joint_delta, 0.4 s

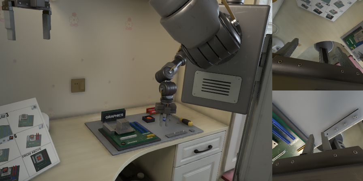R joints 65 58 -111 120 -58 -32 24, 317 -358 835, 0 0 -100, -85 -53 0, 22. L joints 138 25 -133 84 -78 44 137, 556 309 1307, 0 0 -100, 0 -100 0, 110. Torso joints 850. Base. Camera 9 787 1351, 38 -88 -27, -91 -41 7

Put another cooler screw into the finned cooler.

R432575481534585442293500 L499499499498500500498500
